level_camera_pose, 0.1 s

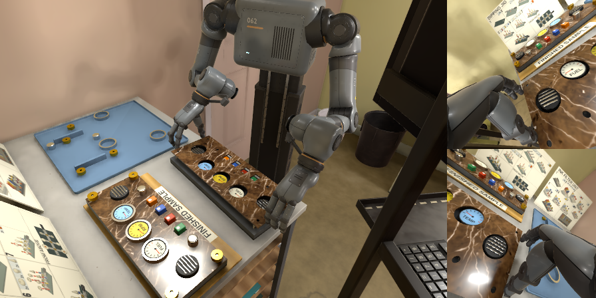R -113 595 850, -1 100 1, -83 0 -56, 92, tips 17 -8 123, 28 100 125, 6 101 124, -13 40 66. L 164 591 519, -1 100 -1, 68 2 73, 80, tips 17 1 123, 28 -95 125, 6 -95 125, -17 -96 121. Base. Camera 1533, 1 60 80, 100 -1 0
R472649463499600501417500444092t500500500i500500500m500500500r500500500 L541648380499600499568502573080t500500500i500500500m500500500r500500500 B500500500

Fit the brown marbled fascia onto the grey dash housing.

R471649462499600500417499444092t502500501 L539649379499600498569502572080t499500500i500500501m500501500
